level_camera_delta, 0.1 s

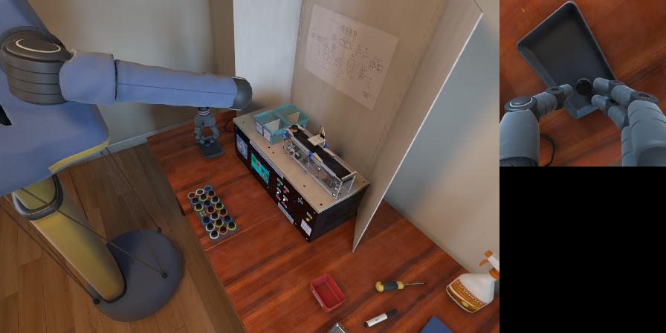R -238 1031 1253, 0 100 1, -99 0 13, 31, tips 0 -28 177, 15 26 178, -15 26 178. Base. Camera 1077, 0 71 71, 100 -1 0

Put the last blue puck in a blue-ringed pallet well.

R500513500500500500501t500500500i500500500m500500500 B500500500
